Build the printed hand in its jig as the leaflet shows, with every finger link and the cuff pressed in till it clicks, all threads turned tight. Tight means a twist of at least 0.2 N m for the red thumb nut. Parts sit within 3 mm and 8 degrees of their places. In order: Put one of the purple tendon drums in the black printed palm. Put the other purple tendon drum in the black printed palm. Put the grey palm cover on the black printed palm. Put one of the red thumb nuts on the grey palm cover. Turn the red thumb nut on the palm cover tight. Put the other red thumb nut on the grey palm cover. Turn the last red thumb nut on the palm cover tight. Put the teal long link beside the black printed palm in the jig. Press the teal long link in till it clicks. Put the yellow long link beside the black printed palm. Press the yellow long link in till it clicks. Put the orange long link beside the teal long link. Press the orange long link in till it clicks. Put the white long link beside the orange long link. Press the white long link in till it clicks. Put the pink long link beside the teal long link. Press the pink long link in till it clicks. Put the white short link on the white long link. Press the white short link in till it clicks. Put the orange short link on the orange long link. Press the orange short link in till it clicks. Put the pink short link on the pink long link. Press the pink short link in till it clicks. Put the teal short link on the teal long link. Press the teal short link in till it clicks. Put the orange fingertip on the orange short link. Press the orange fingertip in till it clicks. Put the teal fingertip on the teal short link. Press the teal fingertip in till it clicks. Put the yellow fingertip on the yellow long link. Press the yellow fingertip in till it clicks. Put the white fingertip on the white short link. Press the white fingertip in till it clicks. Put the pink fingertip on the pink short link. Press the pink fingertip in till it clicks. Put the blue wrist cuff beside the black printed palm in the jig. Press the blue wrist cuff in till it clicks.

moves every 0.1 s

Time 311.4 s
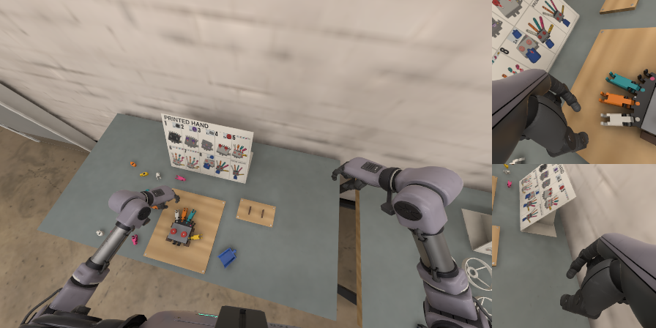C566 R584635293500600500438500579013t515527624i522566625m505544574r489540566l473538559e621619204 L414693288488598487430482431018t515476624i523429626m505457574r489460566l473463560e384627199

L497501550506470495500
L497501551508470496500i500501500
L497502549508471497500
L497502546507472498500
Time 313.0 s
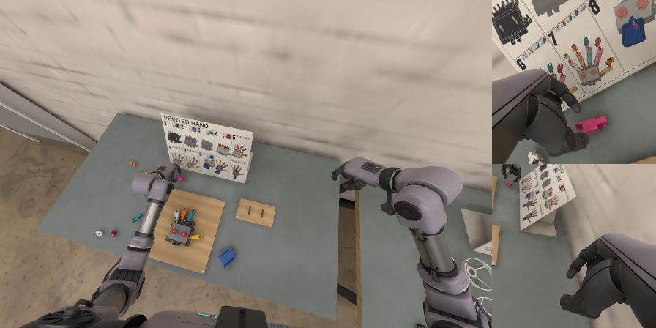C566 R584635293500600500438500579013t515527624i522566625m505544574r489540566l473538559e621619204 L412701321500600500489500401017t515476624i522431625m505457574r489460566l473463560e411646217

L500519500t500496500i500504500
L500511500
L500504500t500496500i500504500
L500501500t500496500i500504500
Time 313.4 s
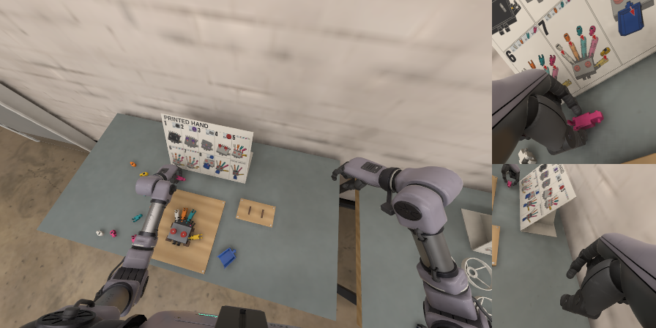C566 R584635293500600500438500579013t515527624i522566625m505544574r489540566l473538559e621619204 L412705321500600500489500401011t515472624i522435625m505457574r489460566l473463560e413647217

Lt500496500i500504500
Lt500496500i500504500
Lt500496500i500504500
Lt500498500i500502500
Lt501496499i500505499m500500499l500500499
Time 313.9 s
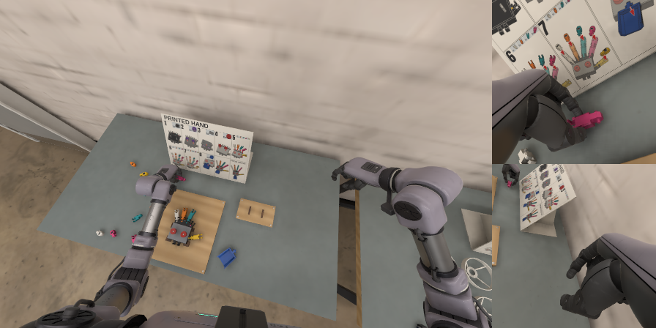C566 R584635293500600500438500579013t515527624i522566625m505544574r489540566l473538559e621619204 L412705321500600500489500401006t515468625i522439626m505457574r489460566l473463560e413647217

L500499500t501490497i499510496m500500497r500500497l500500498
L500491500t501486495i499514494l500500497
L501481499500501500500i499513495m500500497r500500497
L504474493499507500500t502486496i499513496m500500497r500500497l500500498
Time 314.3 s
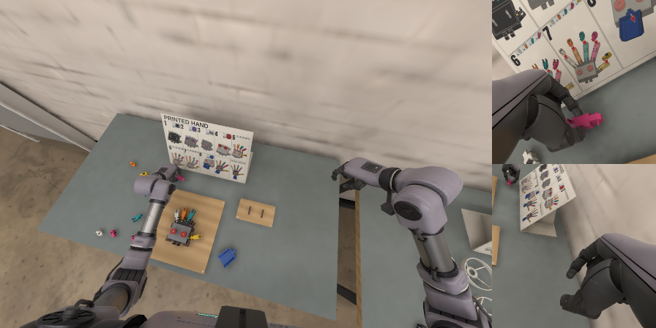C566 R584635293500600500438500579013t515527624i522566625m505544574r489540566l473538559e621619204 L413701321500600500489500401004t513467624i522440625m505457571r489460563l473462557e412646217

L509472486498516501500t504486496m500500497l500500498
L515480476496527502500i499513495m500500497r500500497l500500498
L521488468495536503500
L525495461494542504500i499514494m500500497r500499497l500499498
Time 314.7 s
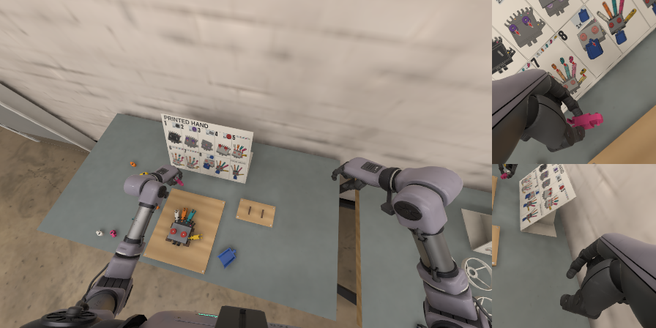C566 R584635294500600500438500579013t515527624i522566625m505544574r489540566l473538559e621619204 L418692312495600496455495411004t514467624i522440625m505456568r489460560l473463555e404642212

L527499459494544505500
L528500458496546506500
L528500457497547506500i499514495m500500497r500499498l500499498
L528500456497547506500
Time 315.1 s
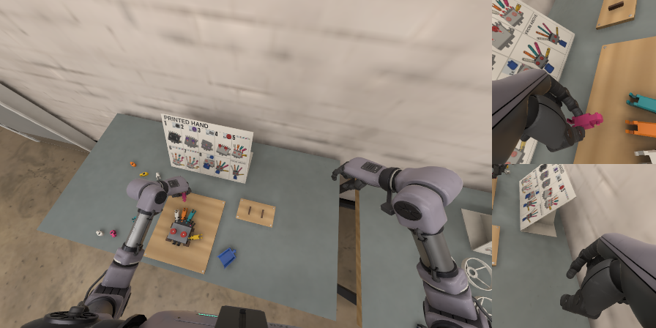C566 R584635294500600500438500579013t515527624i522566625m505544574r489540566l473538559e621619204 L428692297485599497415485449004t514467624i522440625m505456566r488459558l473462553e406643207

L527500457498546507500
L528500456500546507500m500499499r500499499l500499499
L527502457501545507500
L522507464501538506500
